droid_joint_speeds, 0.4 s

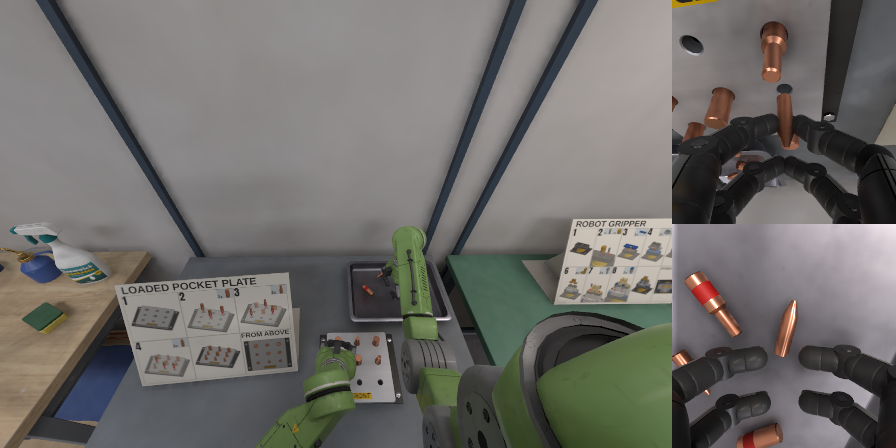R joints 19 2 38 67 50 -134 -150, 501 -342 28, 0 0 -100, -100 -1 0, 20, tips 19 -18 131, 18 18 130, -18 18 131, -18 -18 131. L joints -61 -42 56 92 7 -94 -25, 341 -94 72, 52 -23 -82, 40 92 0, 7, tips 18 12 146, 18 -11 146, -18 -4 146, -18 6 145. Torso joints 779. Base. Camera 112 -23 771, 70 -19 -68, -27 -96 0

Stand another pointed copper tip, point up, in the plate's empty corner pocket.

[-0.01, 0.03, -0.09, -0.04, -0.11, 0.16, -0.10, 0.84, 0.000, 0.000, 0.000, 0.000, 0.000, 0.000, 0.000, 0.000, 0.000, 0.000, 0.000, 0.000, -0.06, 0.03, 0.04, -0.15, -0.08, -0.02, 0.04, 1.00, 0.000, 0.000, 0.000, 0.000, 0.000, 0.000, 0.000, 0.000, 0.000, 0.000, 0.000, 0.000, 0.015, 0.000, 0.000, 0.000]
